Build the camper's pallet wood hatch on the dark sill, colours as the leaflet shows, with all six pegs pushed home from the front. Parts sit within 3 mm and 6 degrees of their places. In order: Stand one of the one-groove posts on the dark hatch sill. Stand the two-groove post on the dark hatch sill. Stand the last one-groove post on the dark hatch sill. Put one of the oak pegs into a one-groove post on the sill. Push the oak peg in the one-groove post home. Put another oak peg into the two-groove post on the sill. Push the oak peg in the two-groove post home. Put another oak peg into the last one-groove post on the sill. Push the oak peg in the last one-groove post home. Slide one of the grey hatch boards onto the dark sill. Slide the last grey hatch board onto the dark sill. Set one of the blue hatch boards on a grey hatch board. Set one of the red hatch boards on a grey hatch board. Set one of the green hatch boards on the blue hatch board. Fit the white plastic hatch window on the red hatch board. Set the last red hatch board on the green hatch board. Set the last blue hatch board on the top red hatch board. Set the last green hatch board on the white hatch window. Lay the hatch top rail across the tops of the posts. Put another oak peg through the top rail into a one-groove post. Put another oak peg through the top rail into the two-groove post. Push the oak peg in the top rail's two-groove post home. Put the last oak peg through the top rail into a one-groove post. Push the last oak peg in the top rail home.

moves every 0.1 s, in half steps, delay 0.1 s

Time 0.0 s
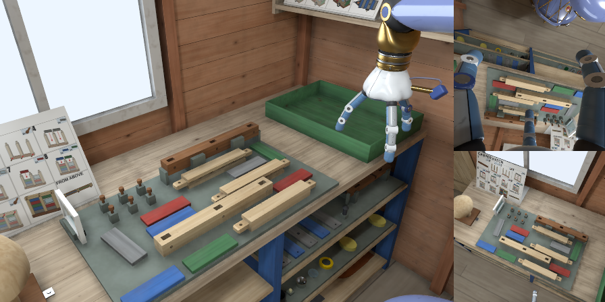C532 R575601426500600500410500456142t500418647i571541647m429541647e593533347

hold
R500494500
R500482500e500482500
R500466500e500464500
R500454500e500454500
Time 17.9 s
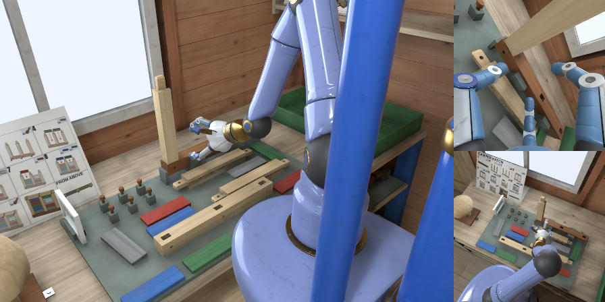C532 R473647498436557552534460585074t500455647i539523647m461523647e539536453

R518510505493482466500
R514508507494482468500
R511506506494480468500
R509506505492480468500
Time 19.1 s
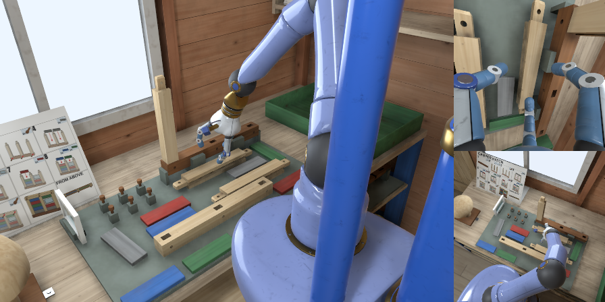C532 R489655500473595514464476590074t500455647i539523647m461523647e551537454

R573530501490476474500
R582534502489476472500
R584536501489474472500
R578532501491478476500
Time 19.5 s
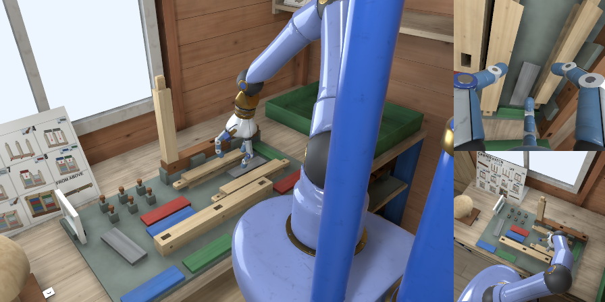C532 R505661500488599505446490584074t500455647i539523647m461523647e556542458

R568528499493482479500
R551520501495486485500
R533514500497490488500
R518506501
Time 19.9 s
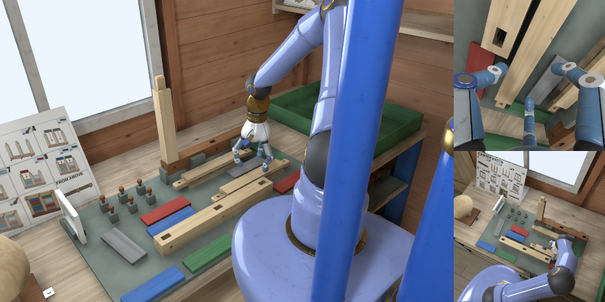C532 R516666499499600500437500578074t500455647i539523647m461523647e557545460

R504502500
hold
hold
hold
R502514499
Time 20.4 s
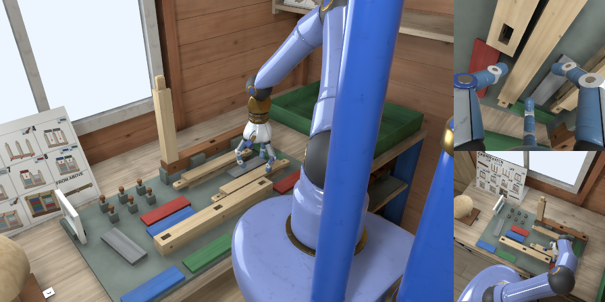C532 R517666500500600500437500577074t500455647i539523647m461523647e557545460

R502528499
R500534500e497522517
R500534500e497524517
R500532500e493522514
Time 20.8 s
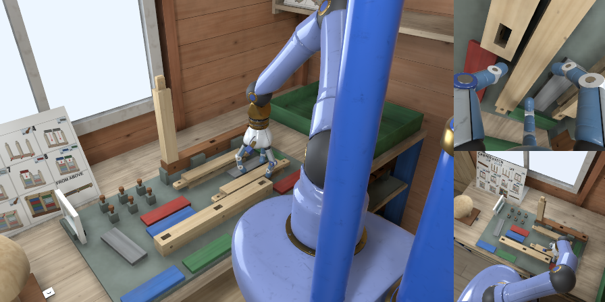C532 R517673499500600499437501577074t500455647i539523647m461523647e556549463

R500528500e492518512
R500516500e494510507
Re497504503
hold
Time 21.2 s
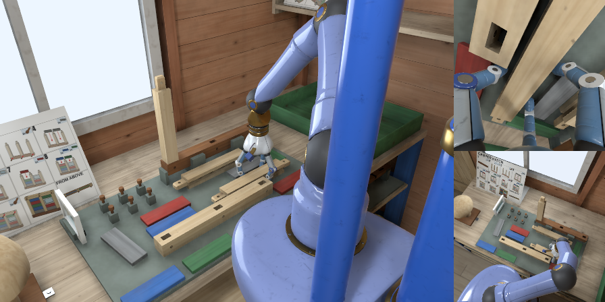C532 R517676500500600500437500577074t500455647i539523647m461523647e555551465

hold
Rt500511500i492495500m508495500
Rt500514501i490494500m510494500
Rt500514500i490494500m510494500
Rt500512500i492495500m508495500
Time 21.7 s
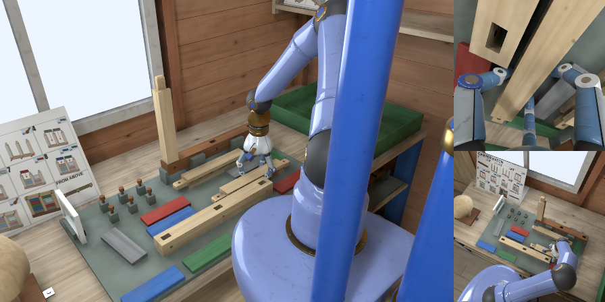C532 R517676499500600500437500577052t500468647i530518647m470518647e555551465

Rt500515498m506497500
Rt500515498i495497499m508495499
Rt500517496i494494498m509492498
Rt500519494i493490497m509488497
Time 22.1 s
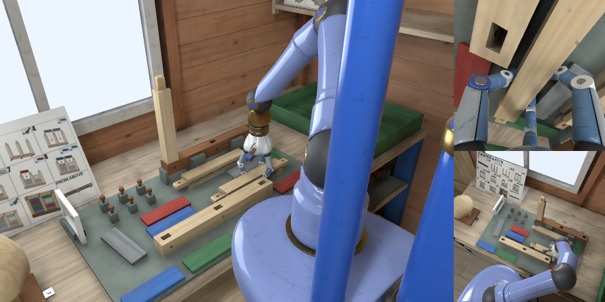C532 R517676499500600500437500577047t500473648i527520647m473520648e555551465

Rt500520492i492486496m509484495
Rt500521490i492483495m508482495
Rt500520490i492482495
hold
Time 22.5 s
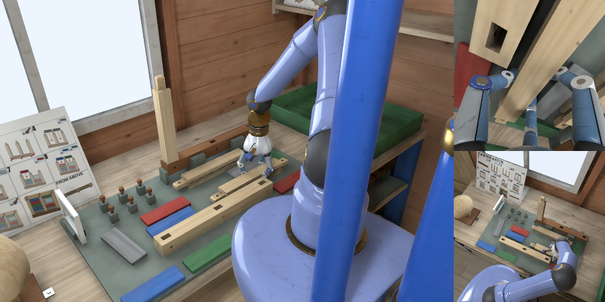C532 R517676500500600500437500577046t500474647i527519647m473520648e555551465

R500496500
R500484500
R499468498
R495450498503506505500
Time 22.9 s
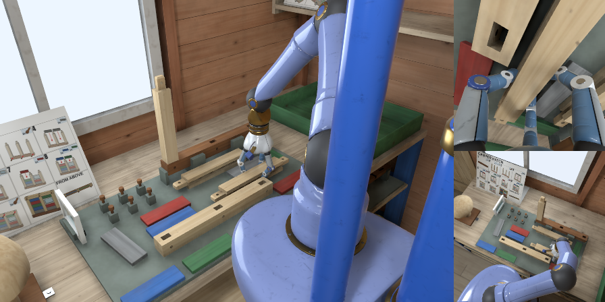C532 R517672499500600500437500578045t500474647i527518647m473519648e556549463

R491438500505510511500
R487446500508516518500
R483464501511522524500
R480474500513524527500
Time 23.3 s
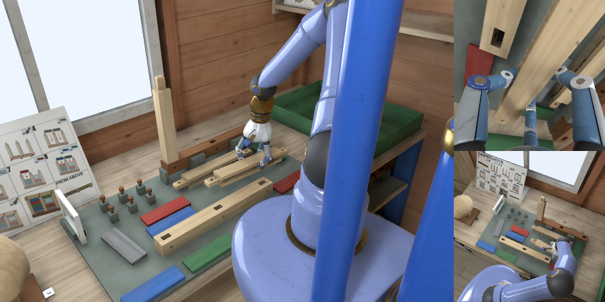C532 R514663500489599507446488584045t500474647i527518647m474519648e560541456

R482476499513524527500
R482476499513522527500
R480476500515522528500
R480476500513524529500
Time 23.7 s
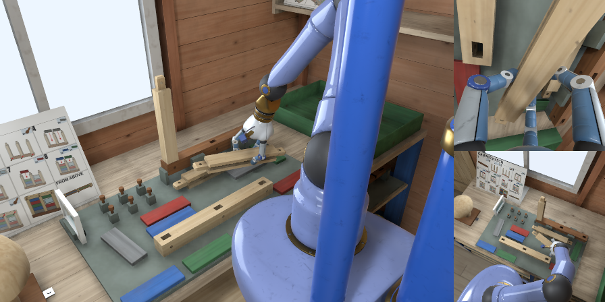C532 R509657500470593522468468589045t500474647i527518647m474519648e562536451

R479476499513524527500
R480476500513522527500
R481474502512522530500
R482472504510522531500
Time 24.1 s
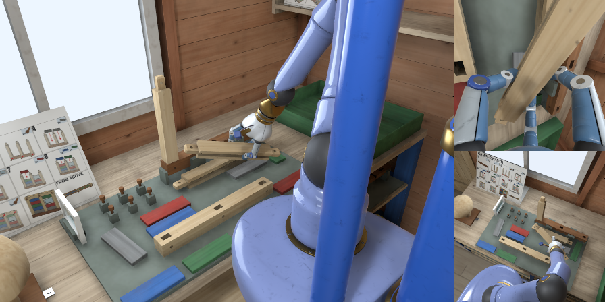C532 R505653501459584534488458590045t500474647i527518647m474519648e561532446

R483470506510522531500e502492490
R484470508508520532500e507496492
R484470508506520532500e518504496
R485468509504520533500
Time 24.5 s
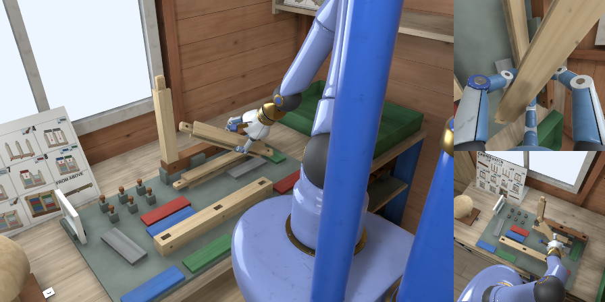C532 R501646503448572546512453587045t500474647i527518647m474519648e562531445

R485468511504518533500
R486466513503516534500
R489466514501516535500
R490464516501516535500
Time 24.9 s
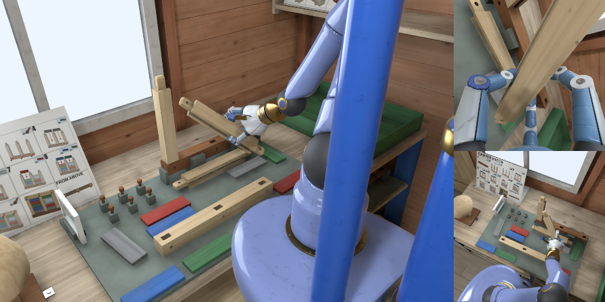C532 R497638506438555556537458583045t500474647i527518647m474519648e569533445

R489464518501514535500
R490466520500514538500
R488470521500514538500t500518493
R485474525502514537500
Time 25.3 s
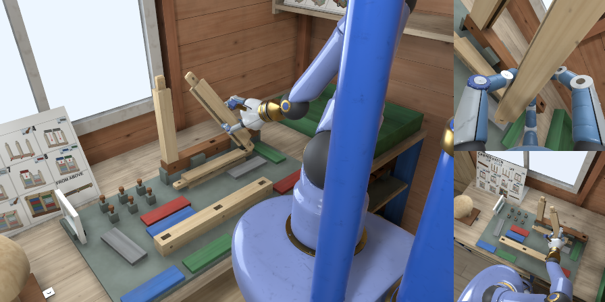C532 R495631510432540562553469579045t500474647i527518647m474519648e577539447

R481476526503514536500
R479482532503514536500
R475488536503514534500
R470498545503514534500
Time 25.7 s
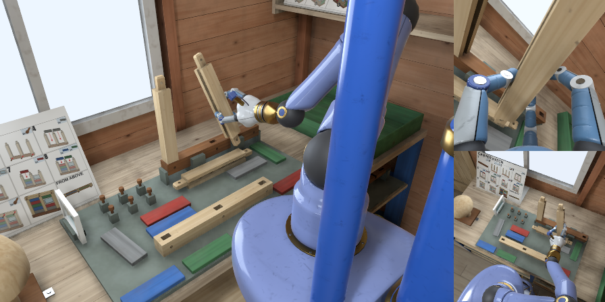C532 R489627518432520570569485571045t500473647i527518647m473519648e580550454

R467508548505516535500
R469512547504514531500
R473512541503512525500
R479508530504510518500
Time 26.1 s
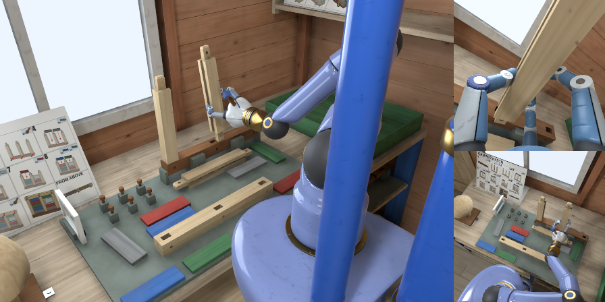C532 R484628527435505576576497565045t500473647i527518647m473519648e579567464

R485506520504508514500
R493504510
hold
R500498500
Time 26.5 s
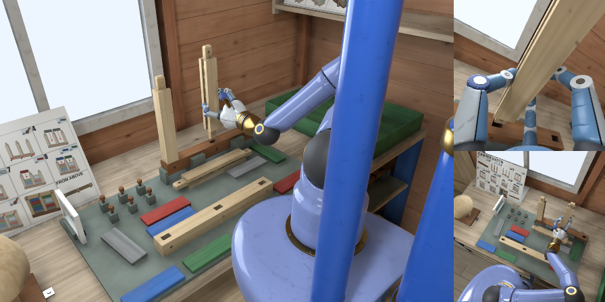C532 R482629530438500578578501562045t500473647i527518647m473519648e578573467

hold
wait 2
R501506497498502501500
R501512497498504501500
hold
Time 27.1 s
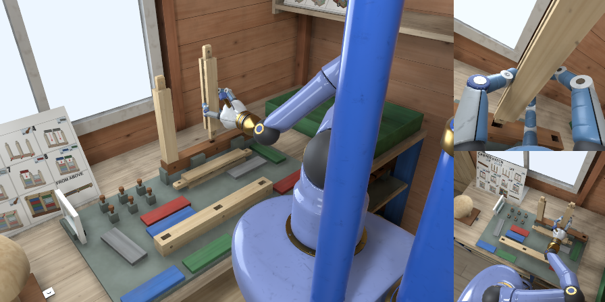C532 R482630530439500579579502561045t500473647i527518647m473519648e577573468

R500504500
R500506500
R500514500
R500520500
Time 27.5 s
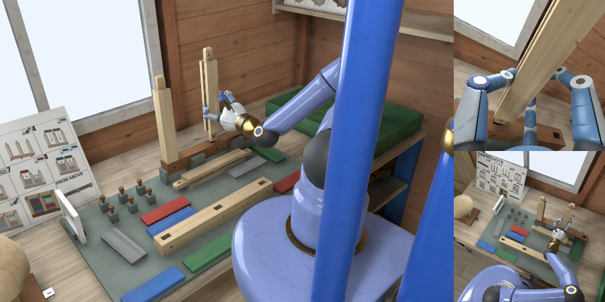C532 R482632530439501580580502561045t500473647i527518647m473519648e577575468

R499524498
R499532498
R500538500
R500532500
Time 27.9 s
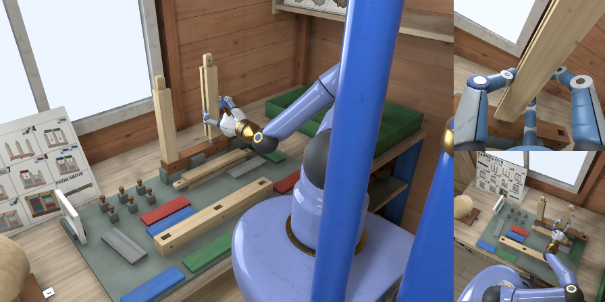C532 R482639530439500579579501561045t500473647i527518647m473519648e576581470

R500522500
R500512500
hold
hold
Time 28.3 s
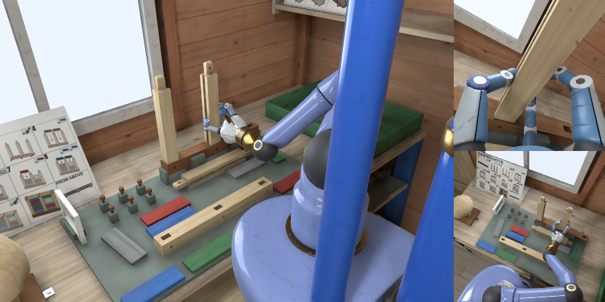C532 R482642530439500579579501561045t500473647i527518647m474519647e576584470

R502502499t500514495i492491497m508492497
Rt500505498i498496499m502496499
R501502497t500499500i501500500m499500500
R503502497t500498500i502500500m498500500
Rt500498500i503501500m497501500
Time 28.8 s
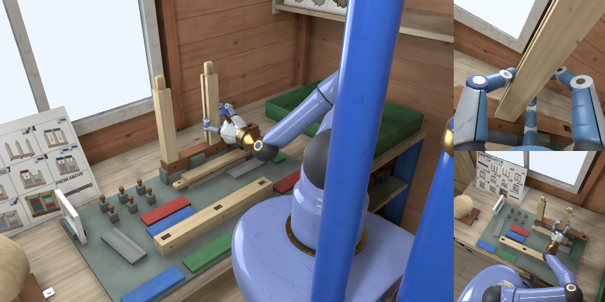C532 R482642529439500579579502561048t500471647i528519647m474520647e576584470

R503500497t500498500m497501500
R508498490t500494500i505502500m494501500
R517498479t500487499i510504499m489502499
R524500462501498497500t500481498i516507498m483504498
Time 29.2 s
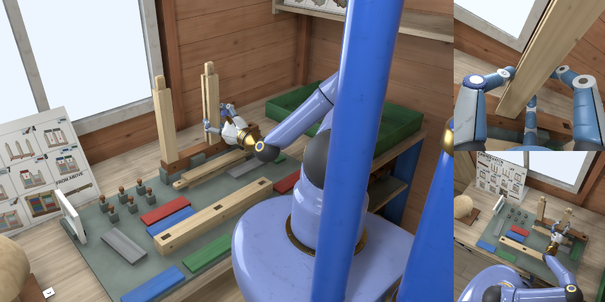C532 R484642527439501580580501561060t500464647i533521647m468522648e578583469

R526502452500494491500t500481499i517508499m479507498
R516504453499490483500t500483500i515508500m482508499
R501508460498486472500t500487501i511506500m489507500
R491514462498484468500i505503500m496503500
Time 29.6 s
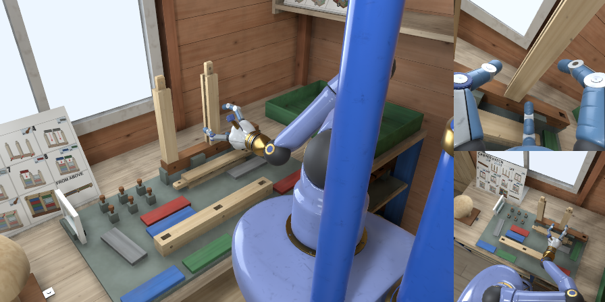C532 R487644517434511574574490567105t500441647i552530647m447530646e580576467

R489514463497482466500t500497500
R489512463497482466500m501500500
R491510462497482466500
R491510467497482466500
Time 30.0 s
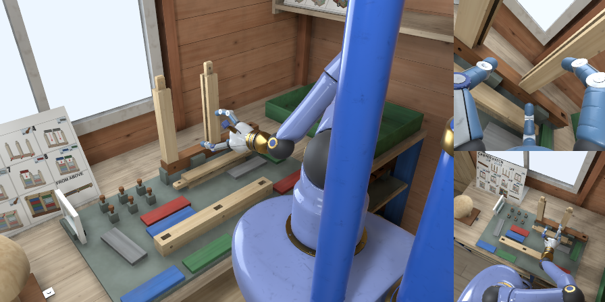C532 R485646509430526567562476575106t500440647i553531647m447531646e575563465

R491510471497482466500
R491508476497482466500
R493506479496482467500
R494504483496480467500
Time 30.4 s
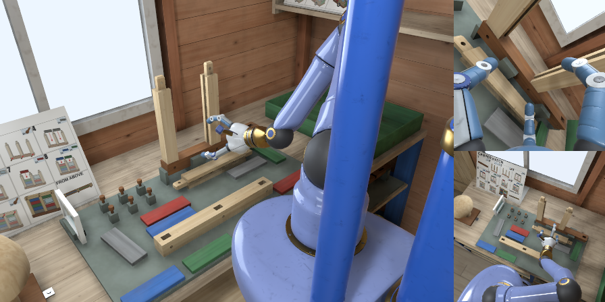C532 R483649503431546555542464583106t500439647i553531647m447531646e567551461

R495502485496480467500
R495502489496480467500
R496502491496480467500
R496500495496480467500
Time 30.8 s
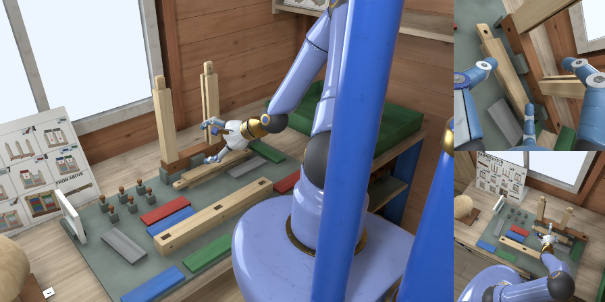C532 R483650500436563544520458589106t500439647i553531647m447531646e559540456

R497498499496482467500
R497498499494482468500
R496498502494480468500
R497500503494480468500
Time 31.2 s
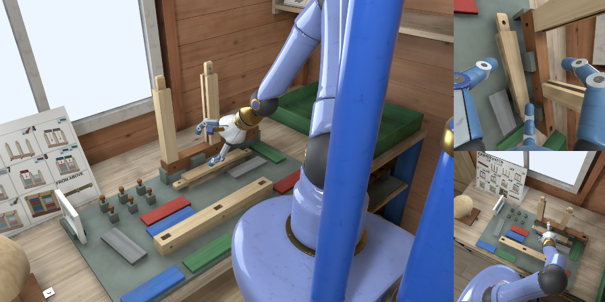C532 R483650500446577535500459591106t500439647i553531647m447531646e553535452

R495502504494480468500
R495504504494480468500
R494508505494478468500
R493512508494478468500
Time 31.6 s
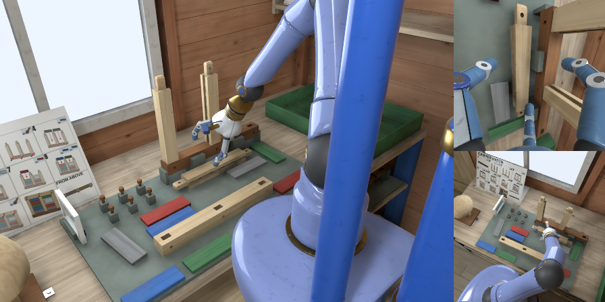C532 R482652501463590522475467591106t500439647i553531647m447531646e548535452

R491516509493478470500
R491520509493478470500
R490526511491478471500
R484534514491476471500
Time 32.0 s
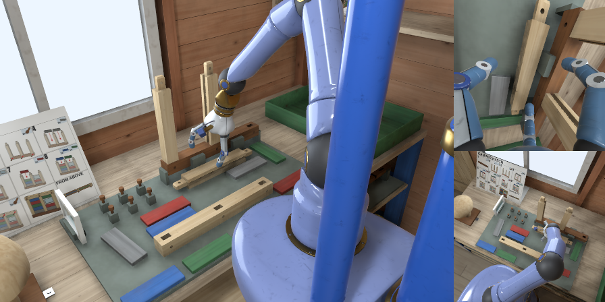C532 R481656503478597513456478587106t500439647i553531647m447531646e541540457

R483540517492476473500
R485538516494478477500
R488532512493482481500
R491522509495486485500
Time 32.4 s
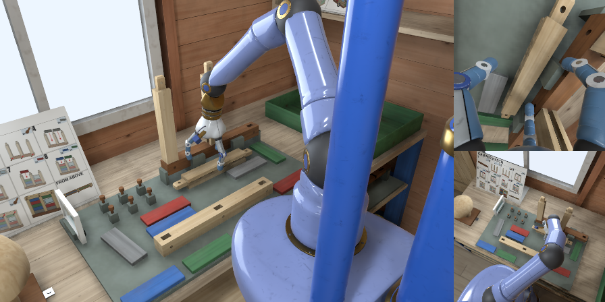C532 R478664505493600505440492580106t500439647i553531647m447531646e533550464

R494514505498492490500
R497506503500496496500
hold
hold
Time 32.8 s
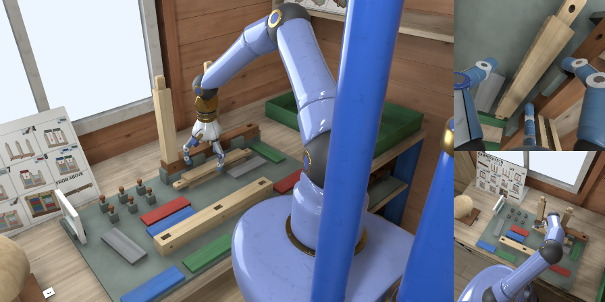C532 R478666506498600503437496577106t500439647i553531647m447531646e530553465

hold
R500512500
R500522500499500498500
R499524498
R501520497
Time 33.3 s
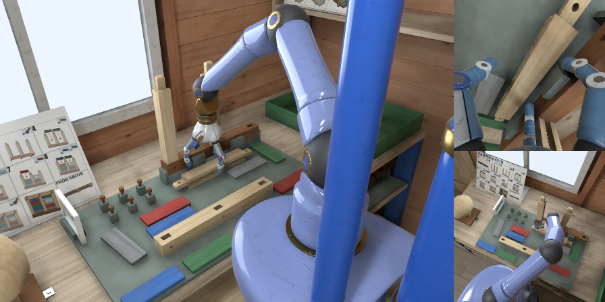C532 R477670506498600503437497577106t500439647i553531647m447531646e528555466

R506516493
R506510493
R505506496i500499500
hold
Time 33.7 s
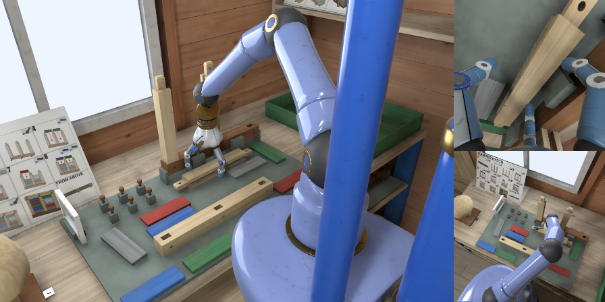C532 R478672505498600503436497577106t500439647i553531647m447531646e528556467

R502500499m500499501
hold
Rm500498501
Rt500502500i498498500m502497500
R501500497t500508500i493496500m507495500
